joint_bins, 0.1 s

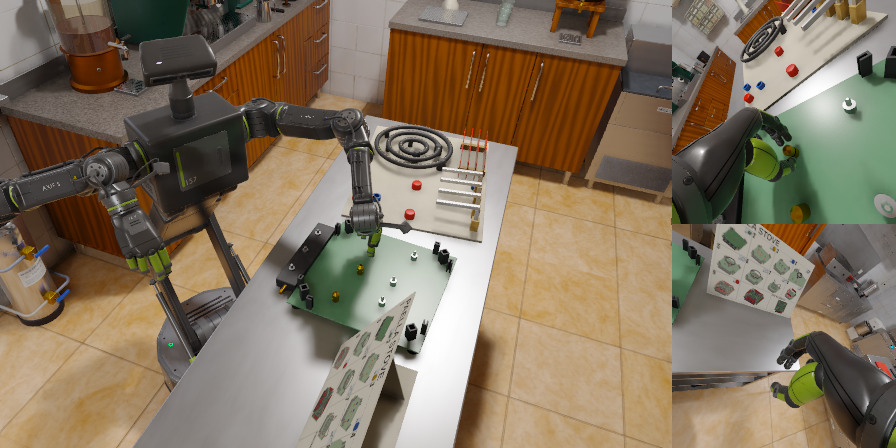R joints 131 67 -99 115 89 -85 48, 440 -288 1166, 0 0 -100, 100 0 0, 28, tips 16 25 124, 24 69 125, 7 69 125, -10 41 66, -22 39 60. L joints 104 25 -120 68 102 -109 164, 515 275 954, -1 0 -100, 61 -79 -1, 25, tips 15 -27 125, 24 -67 125, 6 -67 125, -10 -40 66, -21 -40 59. Torso joints 409. Base. Camera 1246 -494 1948, -57 49 -65, 63 77 3

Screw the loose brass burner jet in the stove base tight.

128 128 128 128 128 128 128 74 128 128 128 128 128 128 128 128 128 128 128 128 128 128 128 128 128 128 128 128 128 128 39 128 128 128 128 128 128 128 128 128 128 128 128 128 128 128 128 128 128 128
